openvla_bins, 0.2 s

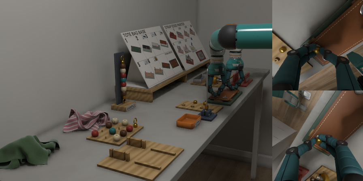R 493 -19 1660, 3 97 26, -99 7 -13, 6, tips 0 -12 144, 12 9 145, -12 11 146. L 380 10 1564, 4 96 27, 97 -10 23, 6, tips 0 13 145, 12 -10 146, -12 -10 146. Base. Camera 484, -3 -96 -27

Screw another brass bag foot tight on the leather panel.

128 128 127 130 190 143 0 128 122 131 128 132 130 128 134 130 128 127 127 131 190 145 0 128 134 131 128 123 130 128 124 129 128 128 128
